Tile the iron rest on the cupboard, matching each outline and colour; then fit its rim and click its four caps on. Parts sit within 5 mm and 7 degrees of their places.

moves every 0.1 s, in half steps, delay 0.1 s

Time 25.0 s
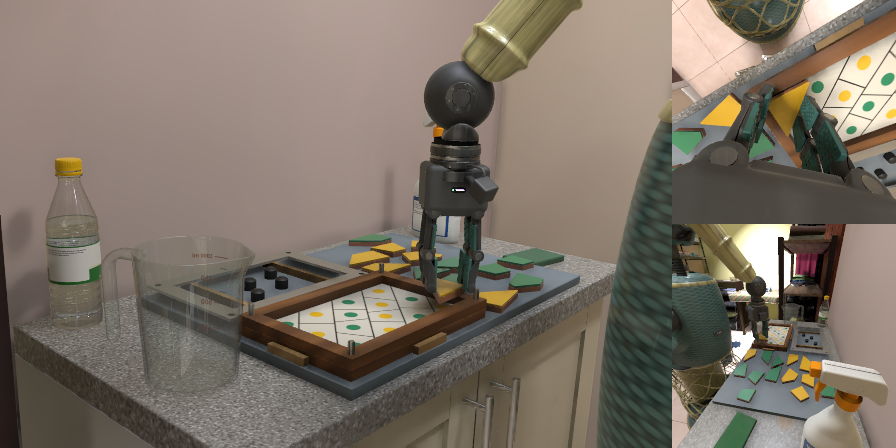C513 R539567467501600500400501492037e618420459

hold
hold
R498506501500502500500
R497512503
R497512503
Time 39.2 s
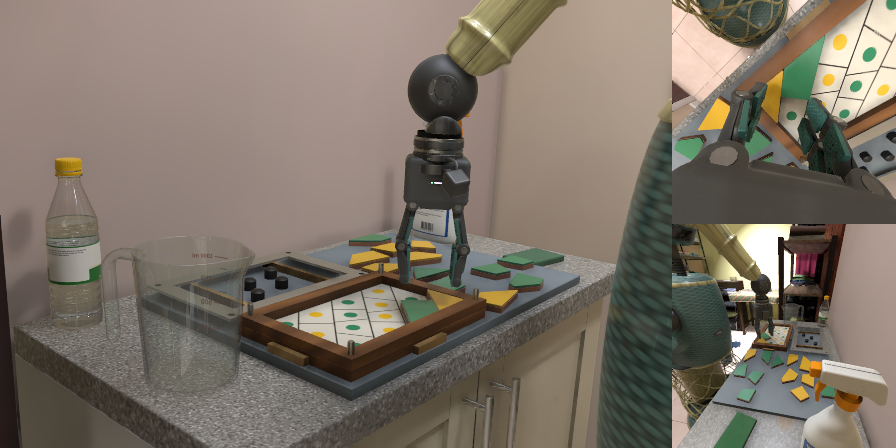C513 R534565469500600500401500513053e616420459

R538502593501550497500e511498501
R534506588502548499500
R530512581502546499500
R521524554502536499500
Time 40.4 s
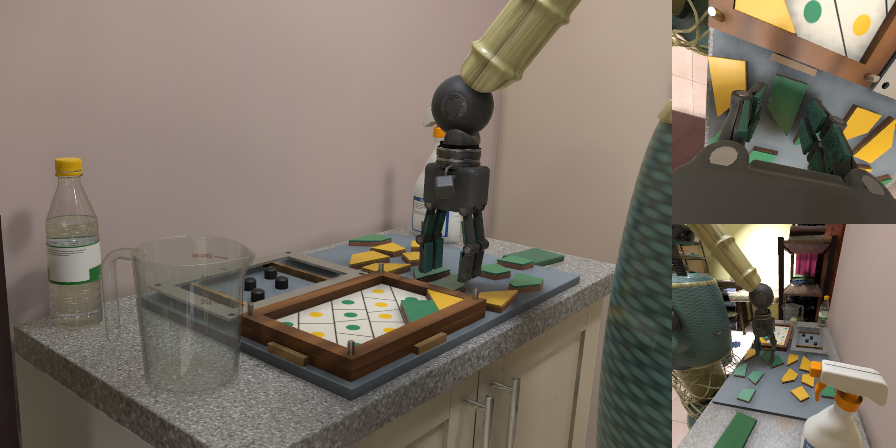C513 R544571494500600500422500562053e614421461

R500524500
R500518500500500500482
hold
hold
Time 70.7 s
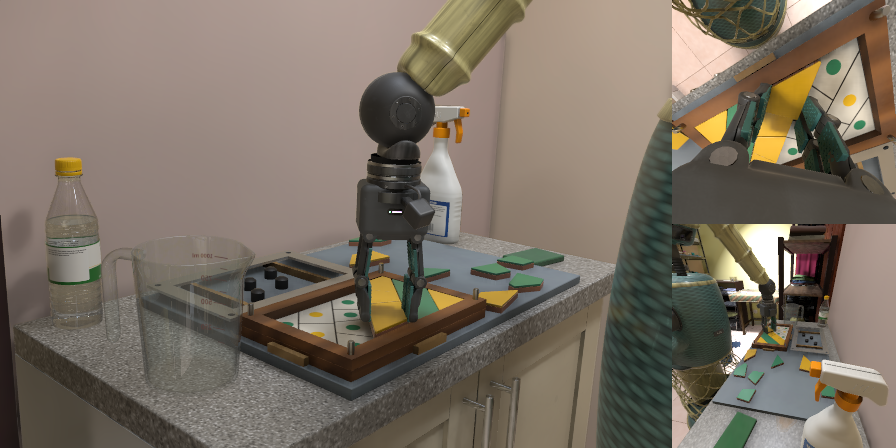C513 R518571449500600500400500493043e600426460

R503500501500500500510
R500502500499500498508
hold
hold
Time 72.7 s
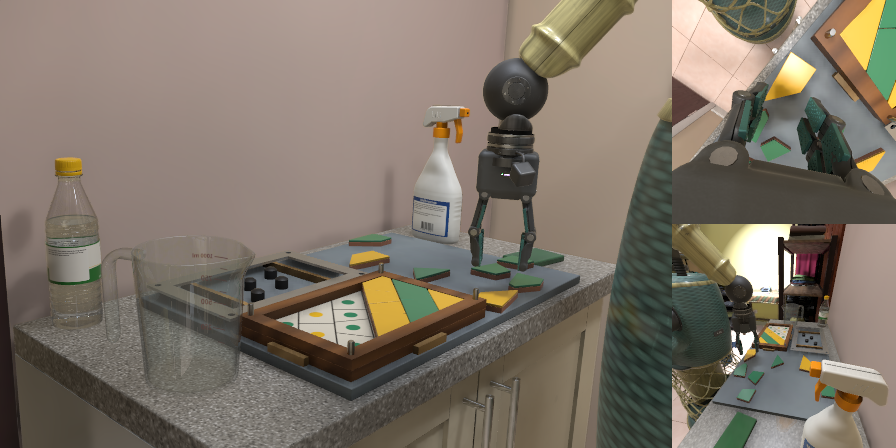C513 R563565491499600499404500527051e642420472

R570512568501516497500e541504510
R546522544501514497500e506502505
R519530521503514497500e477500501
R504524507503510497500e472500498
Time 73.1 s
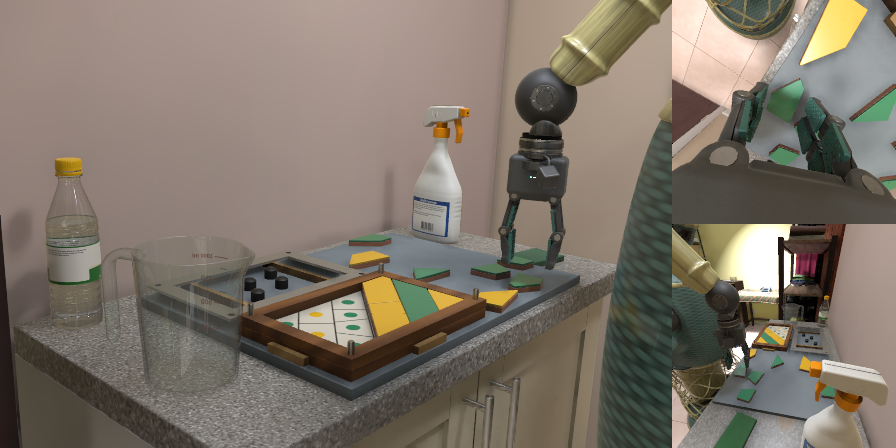C513 R575569503499600499408500538051e652421476

R500510500e484498497
R502502499e493498498
Re497498499
hold
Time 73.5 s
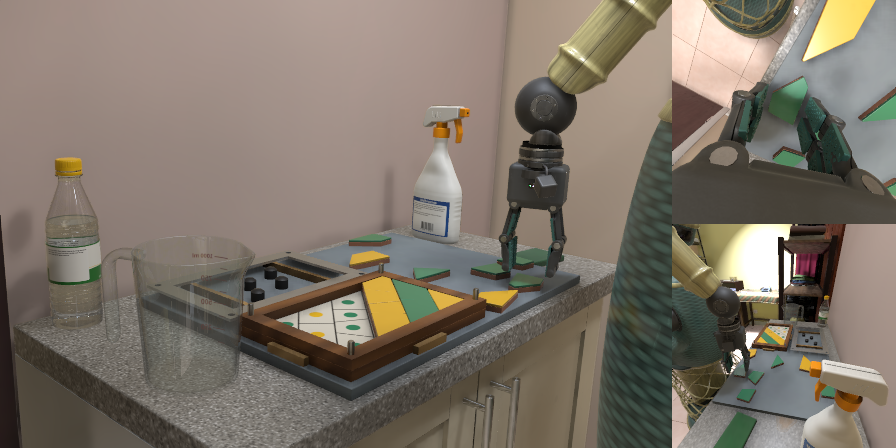C513 R576571503500600500409500541051e648421476

R498500501
R500502500
R500512500
R500520500
R498520501
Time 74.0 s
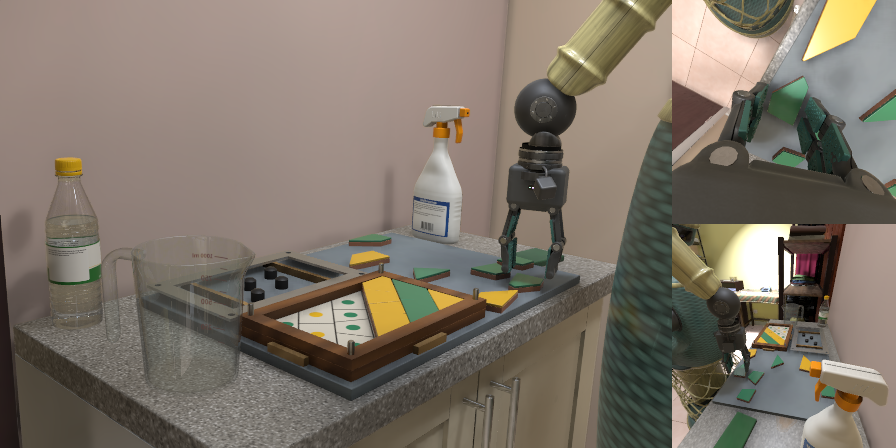C513 R576572503500600500409500541051e647422476

R498516501
R499508498
hold
hold
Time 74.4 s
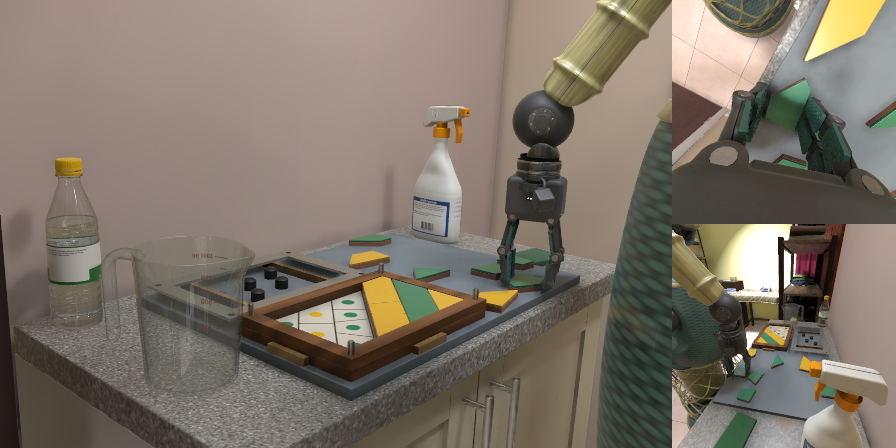C513 R576576503500600500409500541051e643422478

R500500500501500502485
hold
R500500500500500500500
hold
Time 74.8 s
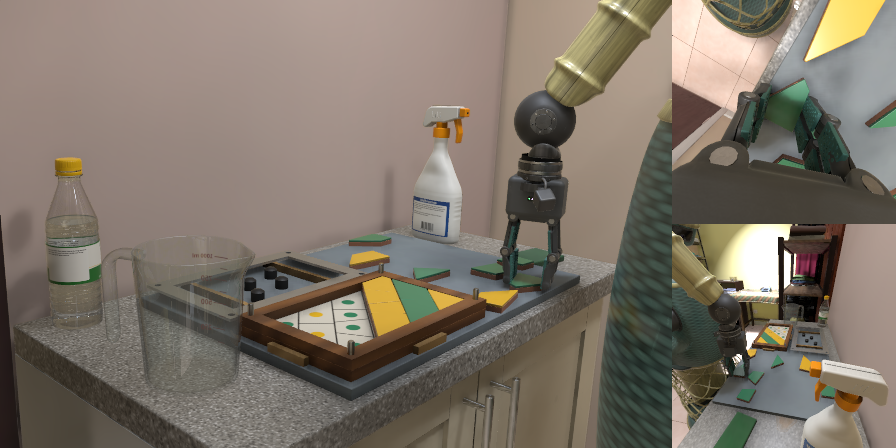C513 R576576503500600500409500541043e644422477

R500498500
R500490500
R497476499500498500490
R491458492500494500500
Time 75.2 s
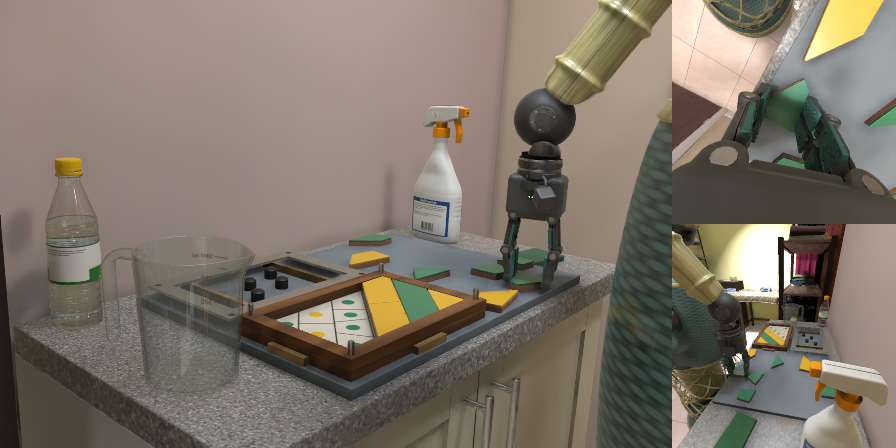C513 R576574503500600500409500541043e644422477

R484444482500490500500
R465450461500488500500e519492479
R444464442500488500500e488494483
R433482433497488499500
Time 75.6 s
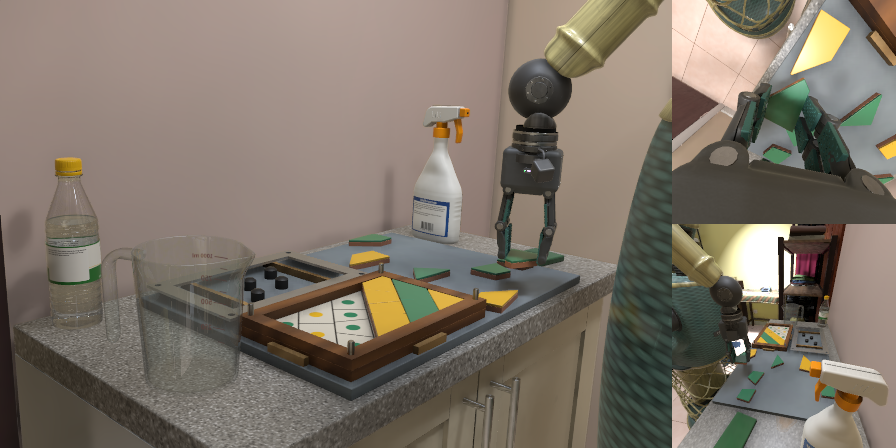C513 R570564497500600501406499534043e650420472

R429492428498488501500
R429498428498488501500e443498485
R429500428498488501500e442502489
R427502429499488503500e441502487
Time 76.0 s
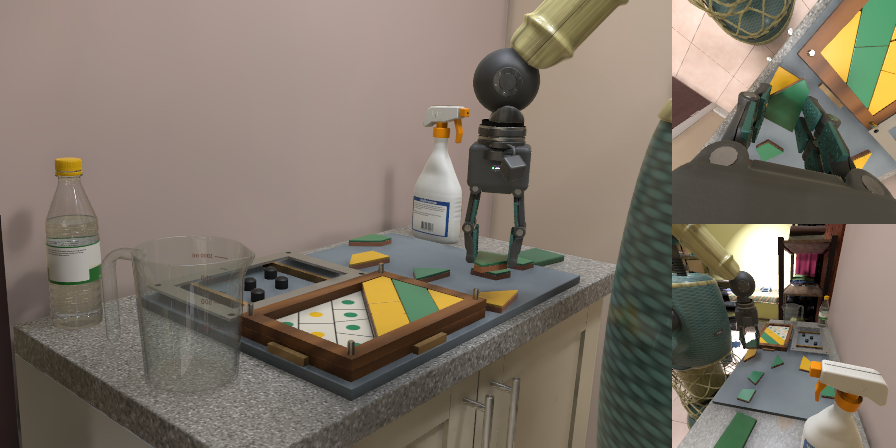C513 R555562482501600500403501525043e639419467

R429502428499488503500e441504485
R430500426498488501500e440504483
R428500426498488501500e440506481
R429500428498488501500e440508481
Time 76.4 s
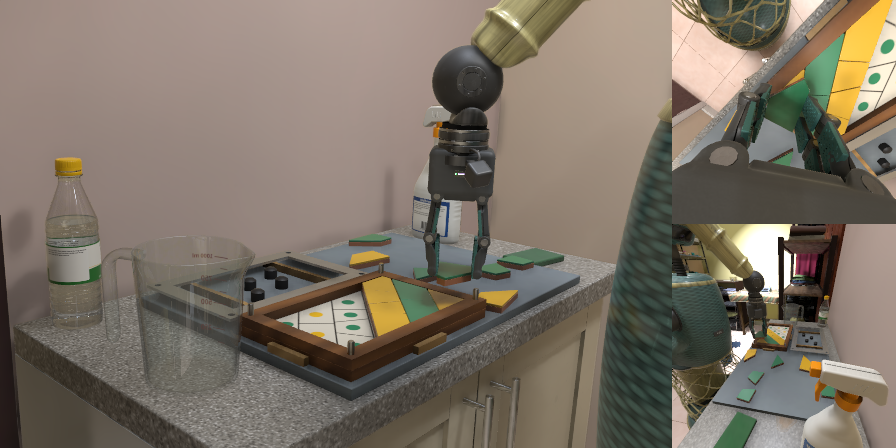C513 R539562466501600500401501516043e625419463

R429500428499488503500e439510480
R427500429499488503500e439512480
R426502427498488501500e441518498
R429502428498488501500e441524512
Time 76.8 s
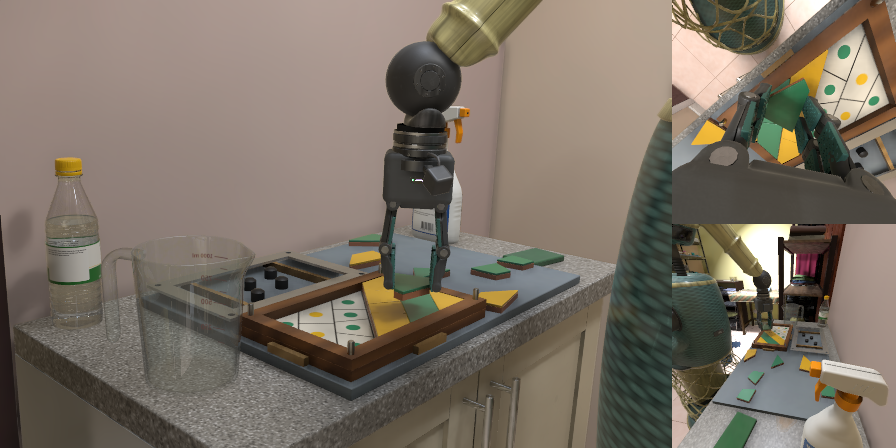C513 R524562450500600500400500507043e612421457

R432502431500486500500e441524506
R443510440499486503500e443526518
R456522455499488503500e448528523
R476528478498492501500e461522517
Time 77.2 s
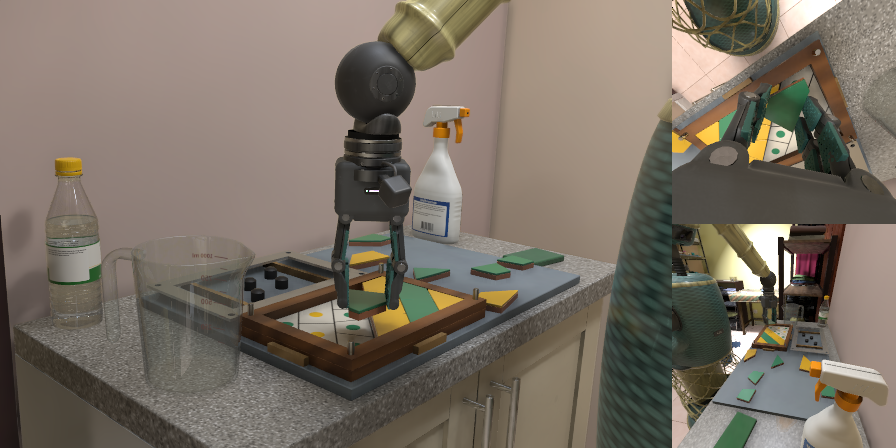C513 R510564436500600500400500497043e599426459

R494528494500494500500e475516508
R499522498e486508502
R500518500e489506499
R500512500e491502499
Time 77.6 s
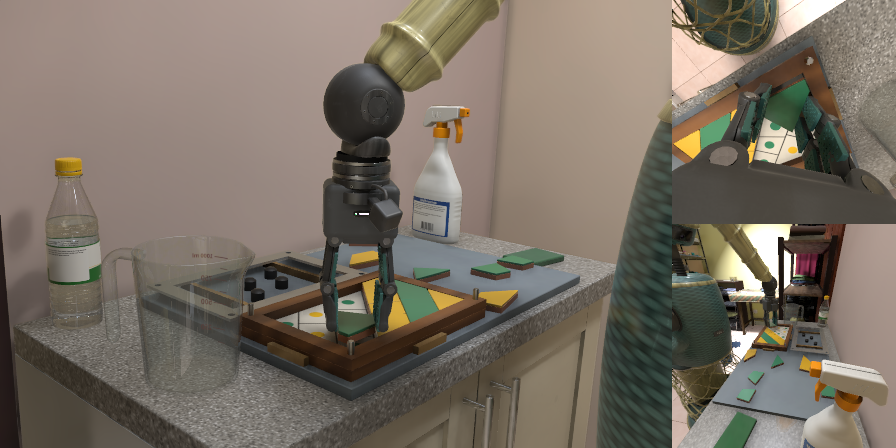C513 R508570435500600500400500493043e593430461

R502508499e496502499
Re497500499
hold
hold
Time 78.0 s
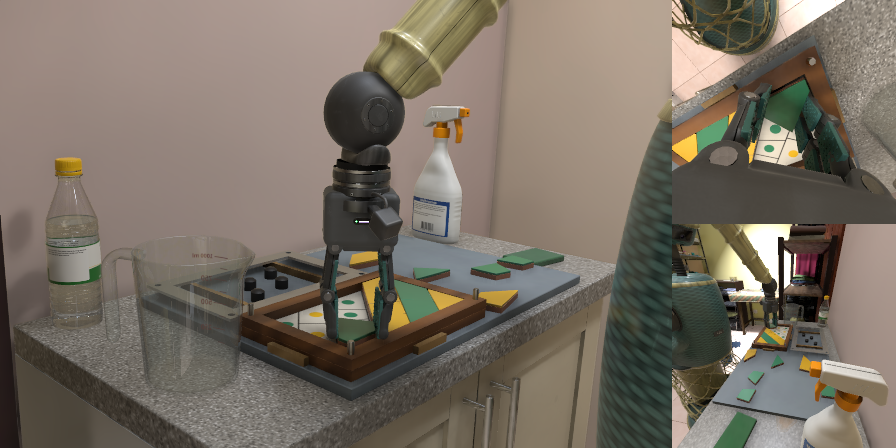C513 R508571435500600500400500493043e591430461

hold
R501500497
R505500494
hold
R501502497500498500511
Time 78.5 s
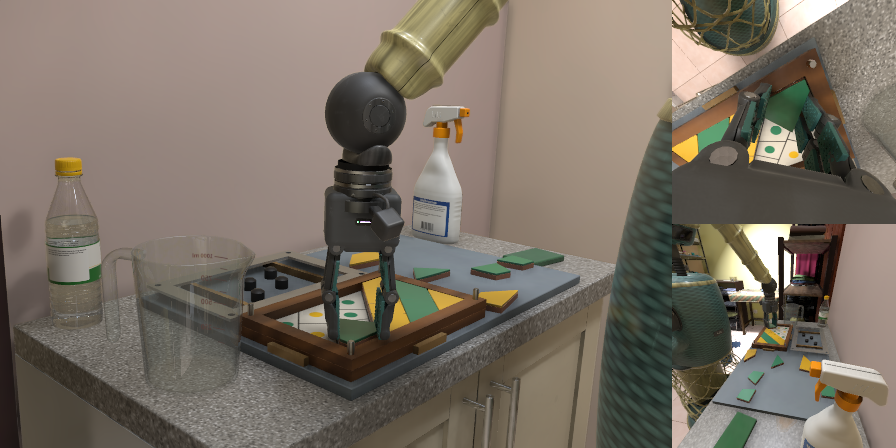C513 R509571434500600500400500493043e591430460

R500502500
hold
hold
R500498500
R500488500
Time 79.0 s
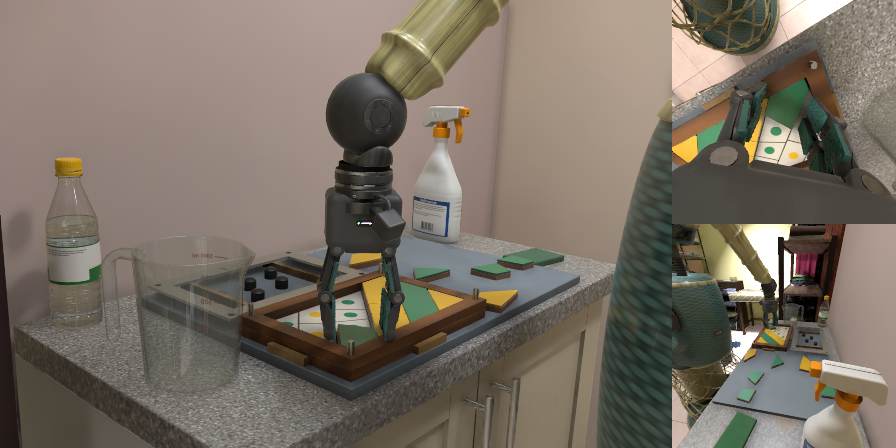C513 R509571434500600500400500492054e591430460

R503478503500498500500
R515472520500488500500
R528472542500474500500
R543482564498456501500
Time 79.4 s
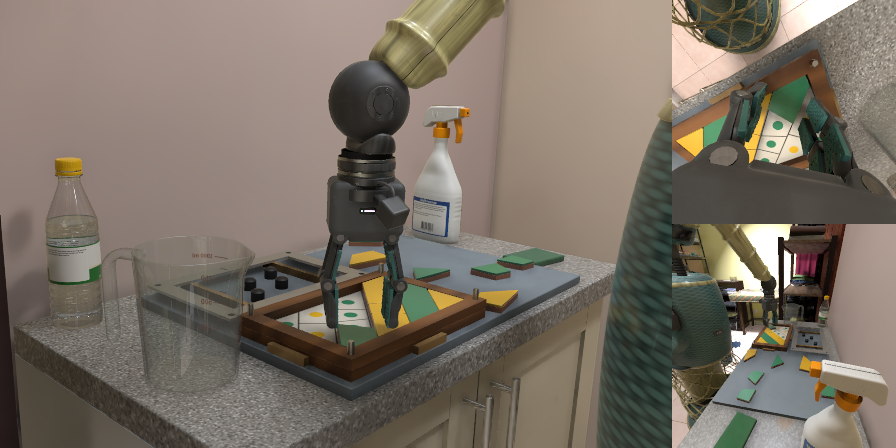C513 R510567436500600500401500488054e595429463

R555494581498444501500e567518611
R559500588500440500500e570526616
R559500588502438499500e573532611
R559500586502436499500
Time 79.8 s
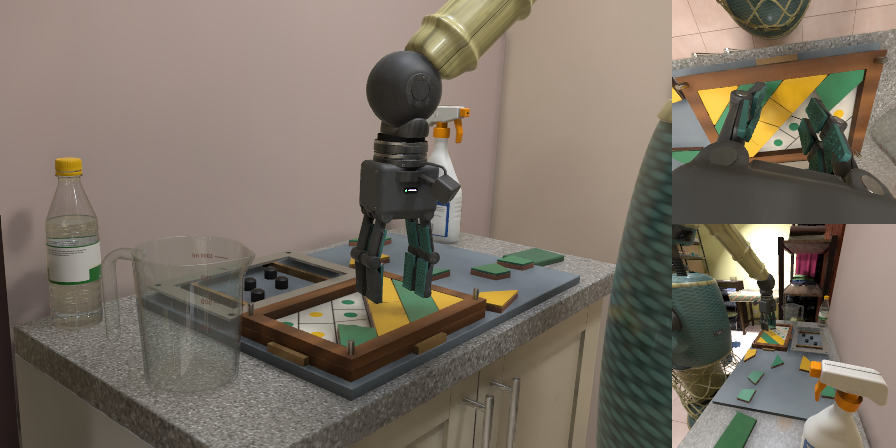C513 R521565452499600499412499452054e610432485

R559502588500438500500
R559502588500438500500e587546596
R559500588502438499500e592554590
R557500587502438499500e592556580
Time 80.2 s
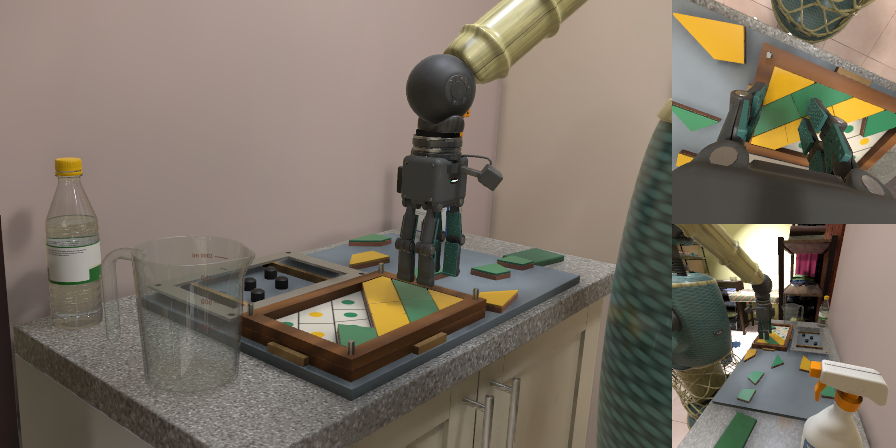C513 R534565471499600499445499417054e629441507

R559500588502438499500e596560572
R559500588502438499500e598560565
R557500587502438499500e598564557
R558500589502436499500
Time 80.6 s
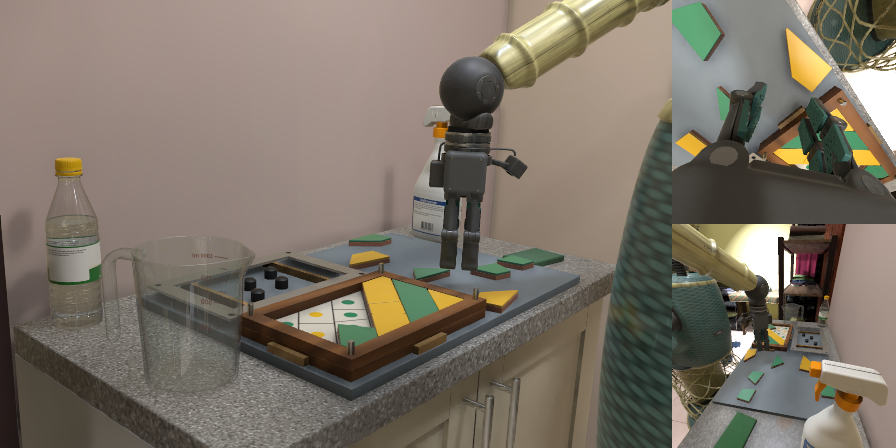C513 R547565491500600499488499401054e651454524

R557502587500438500500
R556504585500442500500
R552512578502446499500e577560526
R533522552502456499500e545548522
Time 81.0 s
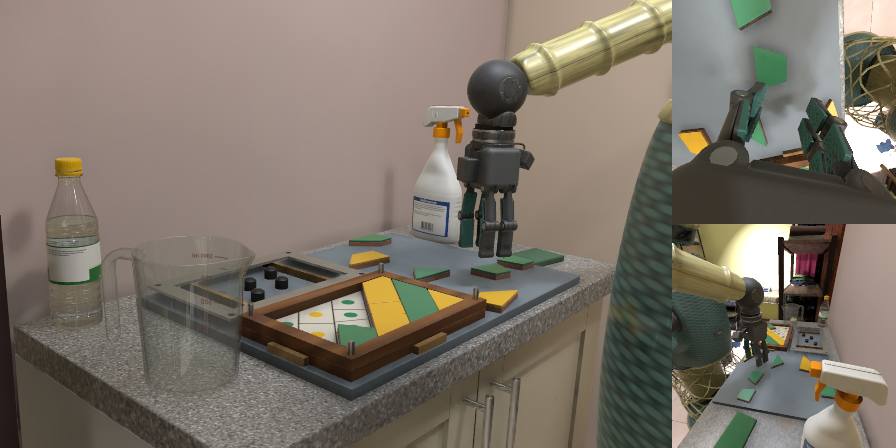C513 R560566510500600499534499406054e672469533

R514530525502468499500e516532516
R502522506502484499500
R498508501502494499500
hold
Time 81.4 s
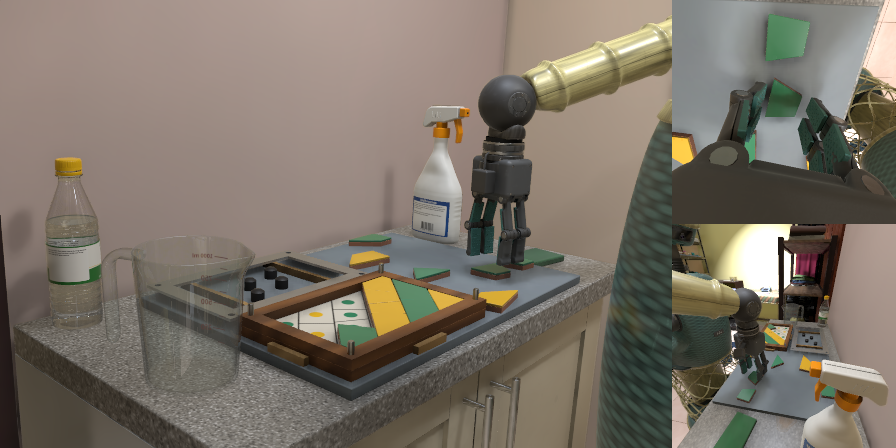C513 R565571517500600500556500417054e678477537

R500500500
hold
R499500498
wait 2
R500510500
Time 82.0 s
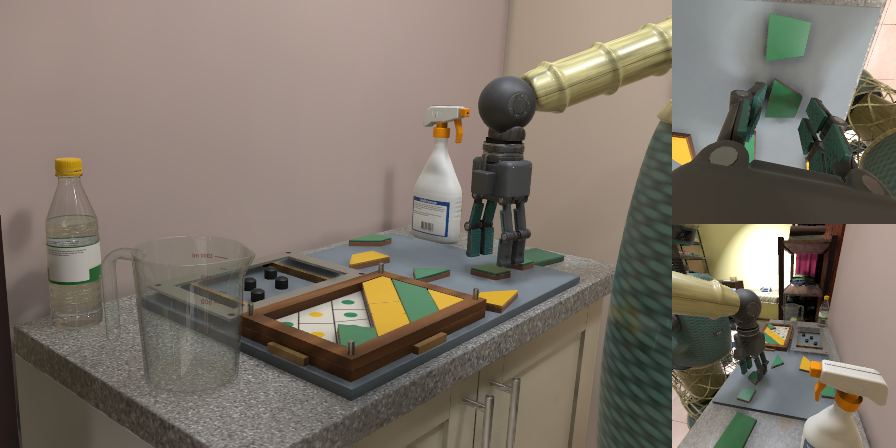C513 R565571517500600500557500418054e678476536

R500520500
R500522500
R499516498500500500482
R499508498
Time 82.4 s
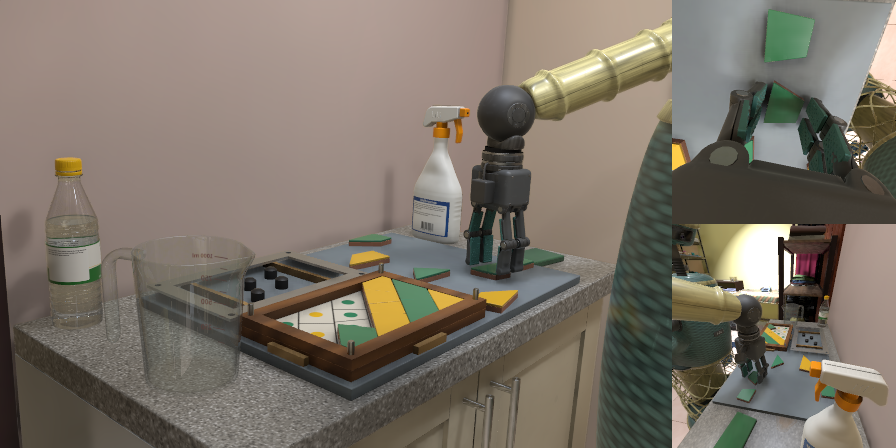C513 R565575517500600500557500418054e677477537

hold
hold
R500498500
R500490500
R497476499500502500490
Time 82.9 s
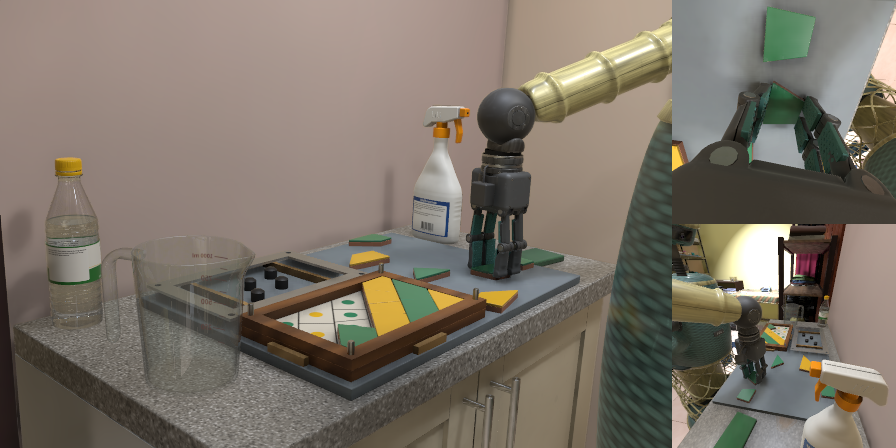C513 R565575517500600500557500418043e677477537

R493456490500514500500e500480487
R483442478500528500500e490468482
R462448453499544498500e457448476
R443466432499558498500e423432470
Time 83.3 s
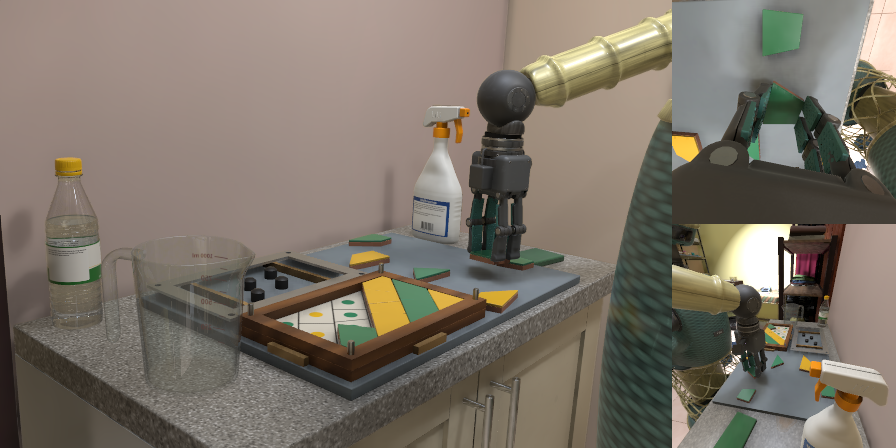C513 R563567515500600500547500412043e677473535

R433484421501564497500e404428463
R432492417500566500500e399432459
R433498414500568500500e399436452
R434500416498566501500e398438444
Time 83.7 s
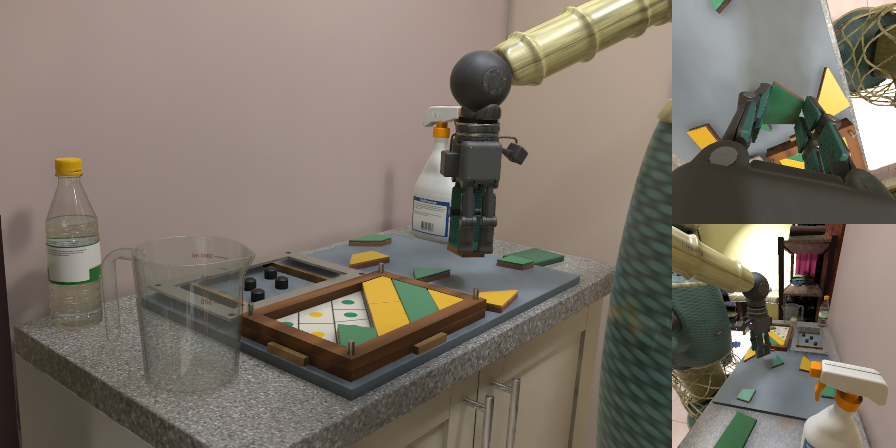C513 R550562499501600501503501400043e657458527

R431500415499566503500e398442436
R430498417501566502500e400444429
R432498417500566500500e401448420
R432498417498566501500e405452413
